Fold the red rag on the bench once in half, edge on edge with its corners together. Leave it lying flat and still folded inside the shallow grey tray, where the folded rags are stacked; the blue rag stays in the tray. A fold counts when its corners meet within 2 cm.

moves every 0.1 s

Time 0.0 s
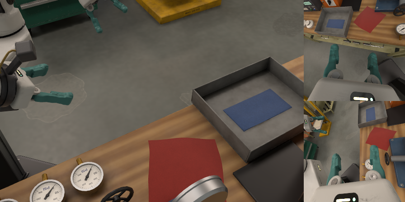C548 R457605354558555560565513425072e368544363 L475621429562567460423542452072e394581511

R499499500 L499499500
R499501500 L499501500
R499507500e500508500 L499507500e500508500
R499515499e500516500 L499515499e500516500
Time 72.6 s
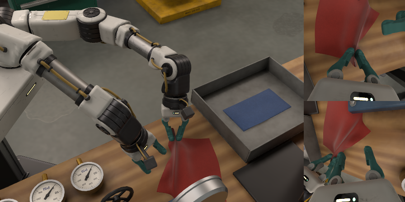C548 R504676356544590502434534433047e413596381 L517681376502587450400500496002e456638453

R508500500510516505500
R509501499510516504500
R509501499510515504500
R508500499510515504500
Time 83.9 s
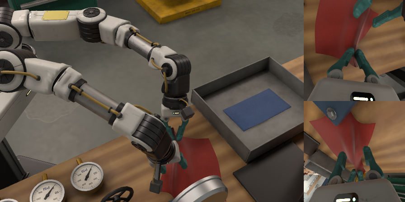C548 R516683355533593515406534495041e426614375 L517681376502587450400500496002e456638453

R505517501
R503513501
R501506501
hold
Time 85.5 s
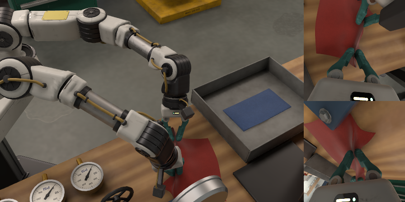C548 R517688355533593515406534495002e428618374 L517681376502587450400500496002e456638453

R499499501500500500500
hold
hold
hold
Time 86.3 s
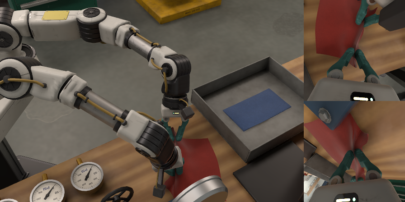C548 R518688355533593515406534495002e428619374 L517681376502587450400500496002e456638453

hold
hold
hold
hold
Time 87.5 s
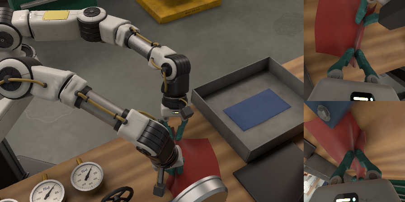C548 R518688356533593514406534495002e428619374 L517682377502587450400500496002e456638455

R499498508 L500499510
R499498509 L500498511
R500497510 L499498511
R500497510 L500498511
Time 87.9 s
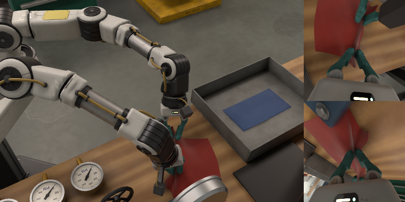C548 R518688356533593514406534496002e428619375 L517682378502587450400500496002e455639456

hold
L500497510
hold
hold
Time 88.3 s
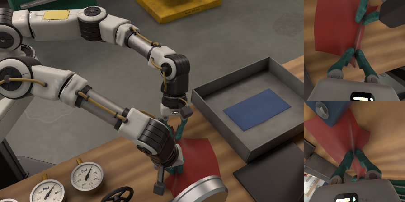C548 R518688356533593514406534495002e428619375 L517683378502586450400500497002e455639457

hold
L500496509
hold
hold
hold
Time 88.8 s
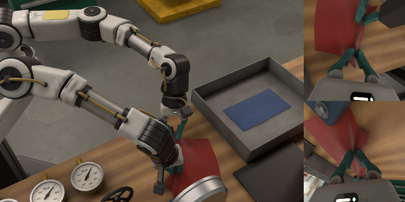C548 R518688356533593514406534495002e428619375 L517682378502586450400500497002e455639457

hold
hold
hold
hold
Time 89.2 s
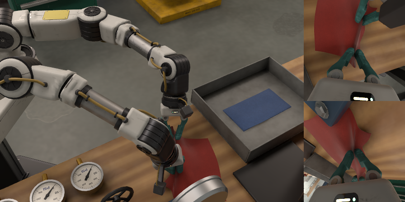C548 R518688356533593514406534495002e428619375 L517682378502586450400500497002e455639457

hold
hold
hold
R499497510 L500497511
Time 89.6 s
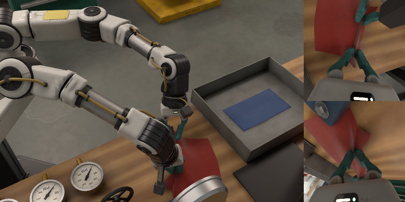C548 R518688357533593514406534495002e428619375 L517683378502586450400500497002e455639457

R499497512 L500497512
R499497513 L500497514
R500497514 L500497515
R500496516 L500497515
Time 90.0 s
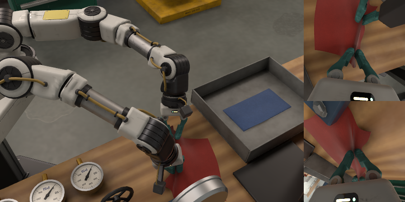C548 R518688357533593514406534496002e428619376 L516683379501586450400500497002e455639458

R499496516 L500497516
R499496514
hold
hold
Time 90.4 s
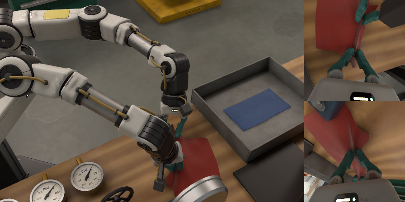C548 R518688358533593514406534495002e428618377 L517683380502586450400500497002e455639459

hold
hold
L500496511
hold
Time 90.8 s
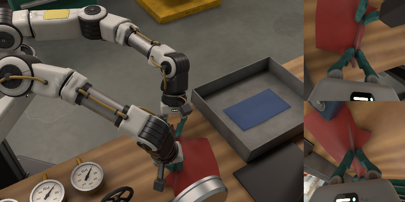C548 R518688358533593514406534495002e428618377 L517683380502586450400500497002e455639459

hold
hold
R499497513 L499496512
R498497515 L499497514
R498496516 L500497516
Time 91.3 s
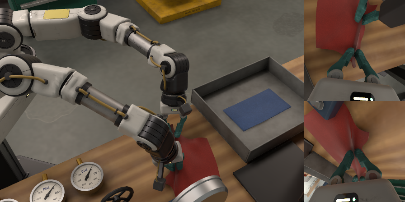C548 R518688359533593514406534496002e427618377 L516683381502586450400500497002e455639460

R499496517 L500497516
R498497516 L499497514
R497498516 L499497514
R497497517 L499496516
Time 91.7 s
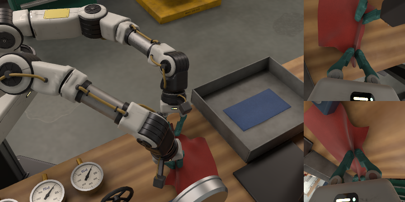C548 R518688360534593513406535496002e427618378 L516684382502586450400500497002e455639461

R497498518 L500496516
L500496515
R497497516
hold
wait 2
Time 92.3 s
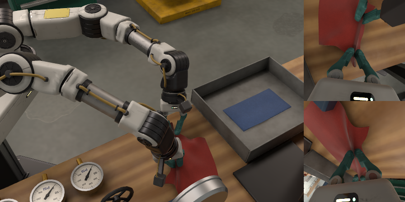C548 R518688361534593513406535496002e427618379 L517684383502586450400500497002e455639462

hold
hold
R498497516 L501496513
R500497517 L504496514
R501497517 L506496514
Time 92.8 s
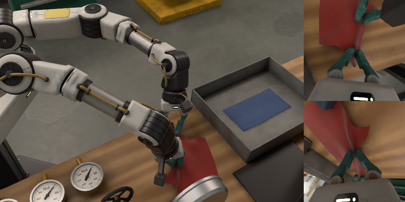C548 R519688362534593513406534496002e427618379 L517684383501586450400500497002e455640462

R501497517 L506496514
R501497517 L505496514
R502497517 L506497514
R502497517 L506497514
